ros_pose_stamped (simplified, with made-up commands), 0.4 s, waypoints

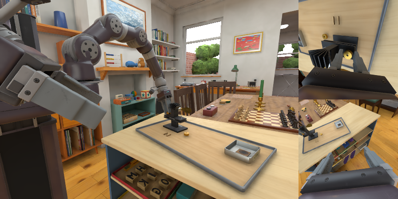R 371 53 277, 36 70 -62, 88 -47 -3, 94. L 127 643 98, 37 -9 -93, -85 36 -37, 33. Base. Camera 586 -56 326, -65 74 -18, 76 65 -3
right_pose: {position: {x: 0.3709, y: 0.0526, z: 0.2773}, orientation: {x: -0.775, y: -0.456, z: -0.369, w: 0.237}}
right_gripper: {position: 0.0940}
left_pose: {position: {x: 0.1275, y: 0.6426, z: 0.0983}, orientation: {x: -0.546, y: 0.815, z: -0.143, w: 0.129}}
left_gripper: {position: 0.0334}
base: {forward: 0.0000, left: 0.0000, turn_left: 0.000}

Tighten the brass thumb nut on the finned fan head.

right_pose: {position: {x: 0.3708, y: 0.0527, z: 0.2774}, orientation: {x: -0.775, y: -0.455, z: -0.369, w: 0.237}}
left_pose: {position: {x: 0.1269, y: 0.6420, z: 0.0979}, orientation: {x: -0.834, y: 0.517, z: -0.181, w: 0.061}}
base: {forward: 0.0000, left: -0.0002, turn_left: 0.000}
